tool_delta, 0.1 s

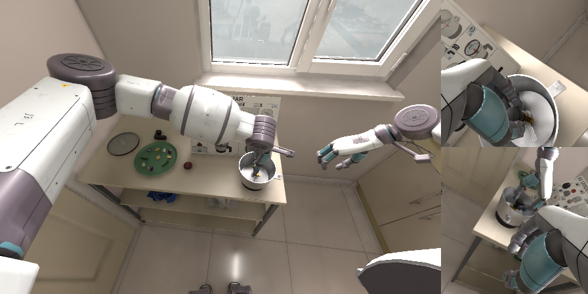R 429 536 344, 0 100 1, -98 0 20, 33, tips 22 31 153, 34 84 154, 9 85 154. L 156 594 373, -12 96 -24, -39 -27 -88, 23, tips 22 -36 152, 33 -79 154, 9 -79 153. Base. Camera 1521, 0 78 63, 100 0 0

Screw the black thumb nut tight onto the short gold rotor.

R500500500500500500501t500500500i500500500m500500500 L500500501501489545485t500486496i499508498m500505498 B500500500
